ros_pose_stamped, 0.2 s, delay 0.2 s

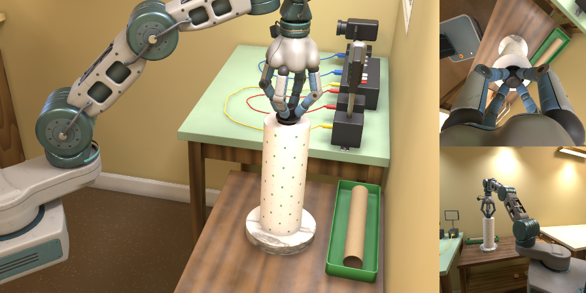R 640 -178 1103, -1 0 -100, 51 -86 0, 27, tips 0 -23 158, 24 0 158, 0 23 157, -22 0 157. Base. Camera -3 -954 1592, 45 74 -51, 85 -52 0
pose: {position: {x: 0.6398, y: -0.1780, z: 1.1033}, orientation: {x: -0.965, y: -0.262, z: 0.003, w: 0.002}}
gripper: {position: 0.0265}
thumb: {thumb_x: 0.0000, thumb_y: -0.0228, thumb_z: 0.1577}
index: {index_x: 0.0240, index_y: 0.0000, index_z: 0.1575}
middle: {middle_x: 0.0000, middle_y: 0.0228, middle_z: 0.1573}
ring: {ring_x: -0.0219, ring_y: 0.0000, ring_z: 0.1565}
base: {forward: 0.0000, left: 0.0000, turn_left: 0.000}

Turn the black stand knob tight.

pose: {position: {x: 0.6414, y: -0.1772, z: 1.1032}, orientation: {x: -0.981, y: 0.192, z: 0.002, w: 0.001}}
gripper: {position: 0.0118}
thumb: {thumb_x: 0.0000, thumb_y: -0.0086, thumb_z: 0.1516}
index: {index_x: 0.0036, index_y: 0.0000, index_z: 0.1478}
middle: {middle_x: 0.0000, middle_y: 0.0031, middle_z: 0.1475}
ring: {ring_x: -0.0053, ring_y: 0.0000, ring_z: 0.1482}
